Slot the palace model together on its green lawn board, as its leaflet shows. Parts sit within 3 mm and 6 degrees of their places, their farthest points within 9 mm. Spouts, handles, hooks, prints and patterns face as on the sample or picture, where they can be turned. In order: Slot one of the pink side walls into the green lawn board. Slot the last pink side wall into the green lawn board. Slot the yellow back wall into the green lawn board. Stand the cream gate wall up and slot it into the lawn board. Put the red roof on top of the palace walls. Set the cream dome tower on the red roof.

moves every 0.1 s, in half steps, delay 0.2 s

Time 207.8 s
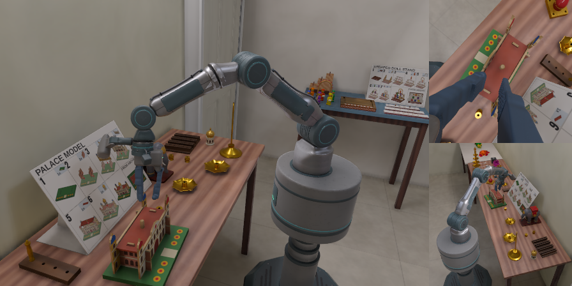C525 R453644470499596471400498495029e537549520

R530492615513500498500
R530496615513500498500
R529498617513498498500
R529500617513498498500
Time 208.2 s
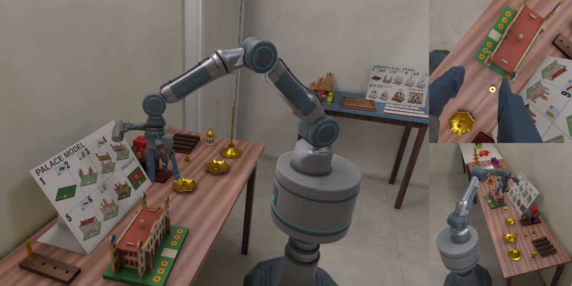C525 R458642491499598479400498496066e542542527

R529502617513500500500
R530502615515500501500
R530504615515500501500
R528506615513500498500
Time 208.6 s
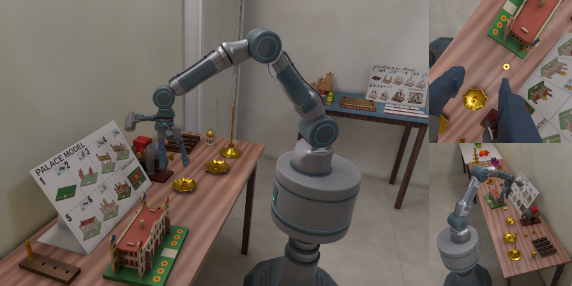C525 R463643515499599487400498495066e547535536

R529508617513500498500
R529506617513500500500
R530506615515500501500
R528508615515500501500
